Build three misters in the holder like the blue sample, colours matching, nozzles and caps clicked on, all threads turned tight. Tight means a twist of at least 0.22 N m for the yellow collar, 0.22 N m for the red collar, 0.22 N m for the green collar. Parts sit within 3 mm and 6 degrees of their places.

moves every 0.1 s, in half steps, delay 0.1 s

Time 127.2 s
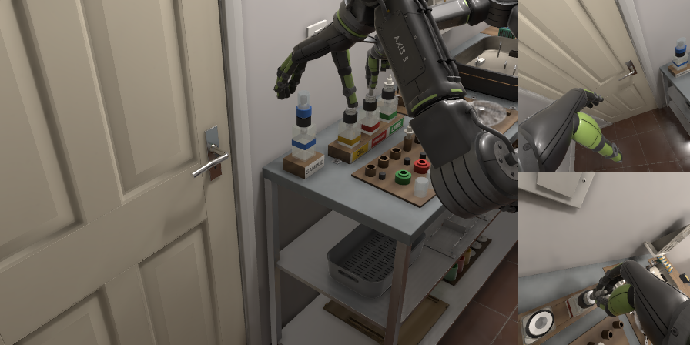C533 R578658613498600506505494600008t515535624i524558625m506557625r490543556l478542551e654602596 L525596464500600500585500448096t515512623i521394624m504394625r487393622l472396602e568594394

R501520504497500497500
R501522504497500497500
R503520501
R504514501t500508498i498494498
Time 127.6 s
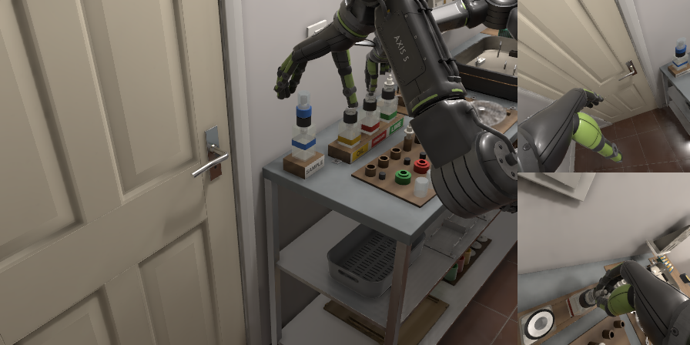C533 R578661613500600504504496600008t515535624i524558625m506557625r490543556l478542551e653603596 L525596464500600500585500448096t515512623i521394624m504394625r487393622l472396602e568594394

R504508499
R504504499
hold
hold
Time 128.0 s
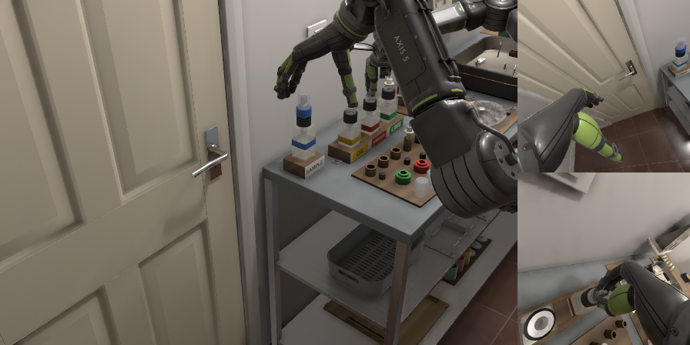C533 R578664613500600504505496600008t515534624i523558625m506557625r490543556l478542551e653604596 L525596464500600500585500448096t515512623i521394624m504394625r487393622l472396602e568594394

Rt500504499i500497499m500498499
Rt501500500i501500500m500499500
Rt500498500i500502500m500502500
Rt500496500i500504500m500505500
Rt500494500i500507500m500508500r500499502l500499501
Ri500507500m500508500r500498506l501497503
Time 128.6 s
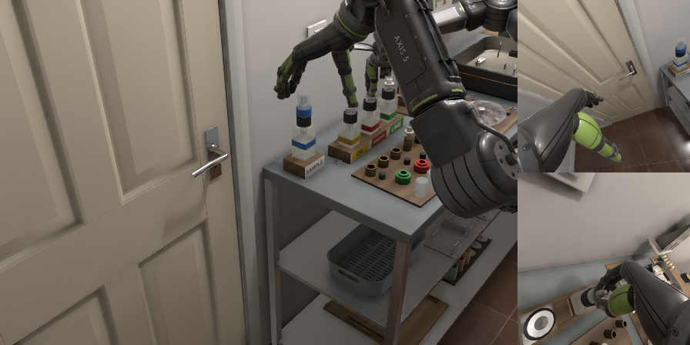C533 R578664613500600504505496600014t515532624i524561625m506560625r490543556l478542551e653604596 L525596464500600500585500448096t515512623i521394624m504394625r487393622l472396602e568595394

Rt500497500i500503500r500499504l500499504
Rm500504500r500497504l500499503
R503486501t500499500i500501500r500498504l500499505
R503464501r500499505
